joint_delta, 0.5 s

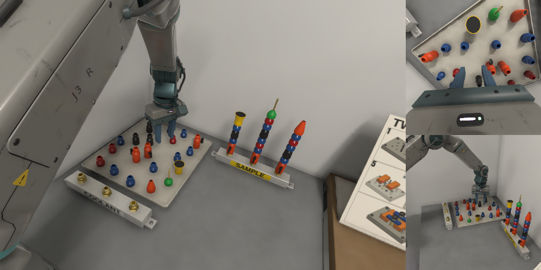R joints 2 50 13 86 -15 46 -41, 645 60 902, 0 -1 -100, -84 54 -1, 38. Torso joints 580. Base. Camera 133 -151 1335, 79 14 -60, 27 -95 14

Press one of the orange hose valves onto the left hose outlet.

R436458429534582497770500 B500500500
